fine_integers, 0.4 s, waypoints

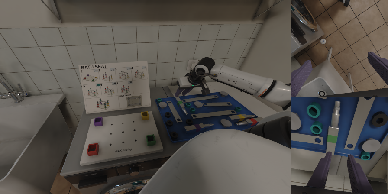R 372 -618 116, 41 -27 -87, 55 83 0, 36. L 400 240 285, 0 0 -100, -48 88 0, 128. Base. Head -46 37. Camera 130 -62 523, 56 -57 -60, -72 -70 0
37241,-61785,11601,7596,25304,-1983,3625,40016,23981,28522,7818,-30414,34,12800,0,0,0,-7991,6479

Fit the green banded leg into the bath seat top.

37540,-65003,7056,7947,24721,-2203,3625,40037,23974,28544,7819,-30415,30,12800,-1,-1,-2,-7991,6479
